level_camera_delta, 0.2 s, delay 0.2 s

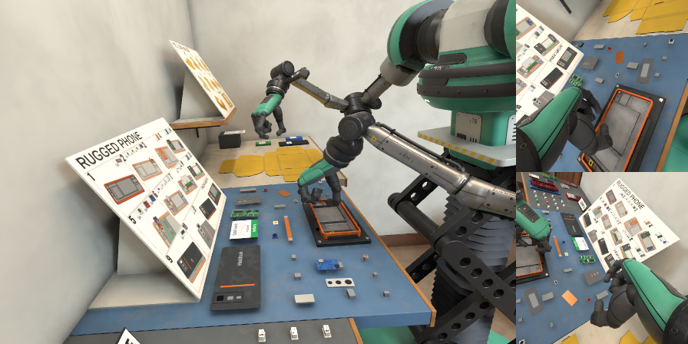R 31 181 830, 11 99 -11, -74 1 -67, 22, tips 16 21 106, 17 73 107, 6 44 75, -10 40 66, -21 39 59. L 128 308 609, 11 99 0, 83 -9 -55, 11, tips 17 -28 107, 17 -65 108, 7 -43 75, -10 -40 66, -21 -39 59. Base. Camera 349, -3 32 95, 100 8 0

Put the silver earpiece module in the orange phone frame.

R500500500500500500501t500499500i500500500m500500500r501500500l500500499 L481500541505534500497t500498499i500501500m500500500r500500500l500500500 B500500500
